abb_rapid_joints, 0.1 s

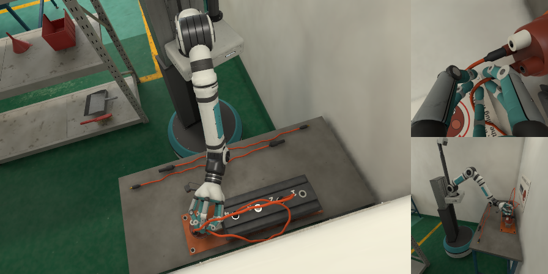R joints 21 50 97 -151 53 60, 753 -365 1012, 72 -68 -14, 64 72 -26, 24, tips 0 -20 146, 22 -8 148, 12 16 147, -12 16 147, -19 -6 147. Torso joints 704. Base. Camera 853 -335 1828, -42 16 -89, 51 85 -9
MoveAbsJ [20.8,50.1,97.2,-151.2,52.5,59.5], vmax, fine, tool0;
g_MoveTo 23.7;
Set_thumb [0.0,-19.8,146.5];
Set_index [22.3,-7.8,148.0];
Set_middle [11.8,15.6,146.6];
Set_ring [-11.8,16.3,147.0];
Set_little [-19.1,-5.9,146.8];
Set_torso [703.7];
Set_base [0.0,0.0,0.0];

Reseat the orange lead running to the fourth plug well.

MoveAbsJ [21.1,50.9,96.6,-151.5,52.5,59.8], vmax, fine, tool0;
g_MoveTo 18.5;
Set_thumb [0.0,-16.3,145.0];
Set_index [14.7,-4.3,143.9];
Set_middle [8.3,11.1,143.6];
Set_ring [-8.3,11.2,144.0];
Set_little [-13.0,-4.4,143.8];
